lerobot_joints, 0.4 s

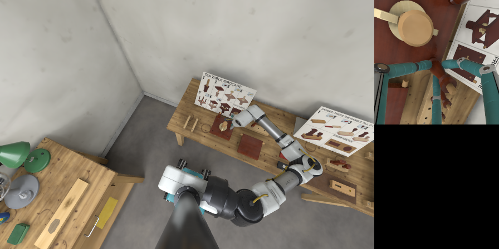R joints 68 47 -83 104 -124 75 -106, 554 -151 937, 34 0 -94, 91 -25 33, 19, tips 0 -16 198, 14 9 199, -14 8 199. Torso joints 483. Base. Camera 29 13 1982, 33 14 -93, 38 -93 -1
{"j1.pos": 68.3, "j2.pos": 46.7, "j3.pos": -82.5, "j4.pos": 104.2, "j5.pos": -123.8, "j6.pos": 75.1, "j7.pos": -105.8, "grip.pos": 11, "thumb_x.pos": 0.0, "thumb_y.pos": -15.7, "thumb_z.pos": 198.2, "index_x.pos": 13.9, "index_y.pos": 8.7, "index_z.pos": 199.3, "middle_x.pos": -13.7, "middle_y.pos": 8.2, "middle_z.pos": 199.0, "t1.pos": 483.0, "forward.pos": 0.0, "left.pos": 0.0, "turn_left.pos": 0.0}

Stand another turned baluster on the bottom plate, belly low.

{"j1.pos": 68.3, "j2.pos": 46.8, "j3.pos": -82.5, "j4.pos": 104.2, "j5.pos": -123.8, "j6.pos": 75.0, "j7.pos": -105.8, "grip.pos": 15, "thumb_x.pos": 0.0, "thumb_y.pos": -20.0, "thumb_z.pos": 198.5, "index_x.pos": 17.4, "index_y.pos": 10.6, "index_z.pos": 199.6, "middle_x.pos": -16.9, "middle_y.pos": 10.0, "middle_z.pos": 199.3, "t1.pos": 483.0, "forward.pos": 0.0, "left.pos": 0.1, "turn_left.pos": 0.0}
